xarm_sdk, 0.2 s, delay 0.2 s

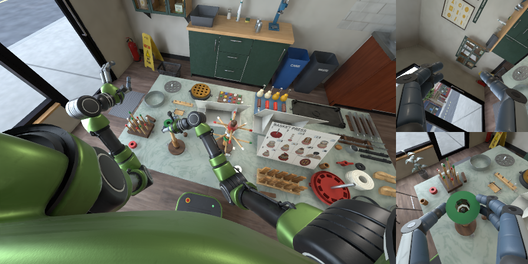R 492 274 351, 42 64 -65, 84 -54 1, 50, tips 0 -33 144, 12 33 146, -12 35 146. L 544 461 630, 98 16 15, 20 -37 -91, 69, tips 0 44 146, 12 -43 147, -12 -43 147. Base. Camera 99 16 1009, 49 10 -87, 20 -98 0
right.set_servo_cartesian([492.4, 273.6, 351.2, 179.1, -49.6, 57.8])
right.set_gripper_position(335)
right.move_thumb(0.0, -32.8, 144.3)
right.move_index(11.5, 33.1, 146.3)
right.move_middle(-11.5, 35.0, 146.4)
left.set_servo_cartesian([544.5, 461.0, 630.0, -80.6, -23.3, -84.7])
left.set_gripper_position(467)
left.move_thumb(0.0, 43.8, 145.6)
left.move_index(11.5, -42.6, 146.8)
left.move_middle(-11.5, -42.6, 146.8)
base.move(0.0, 0.0, 0.0)

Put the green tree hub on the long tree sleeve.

right.set_servo_cartesian([492.9, 273.1, 341.5, 179.0, -49.6, 57.9])
right.set_gripper_position(237)
right.move_thumb(0.0, -3.7, 135.0)
right.move_index(11.5, 9.8, 140.0)
right.move_middle(-11.5, 9.2, 140.3)
left.set_servo_cartesian([544.6, 460.5, 630.2, -80.5, -23.3, -84.7])
left.move_thumb(0.0, 44.4, 145.8)
left.move_index(11.5, -42.1, 146.7)
left.move_middle(-11.5, -42.1, 146.7)
base.move(0.1, 0.0, 0.0)
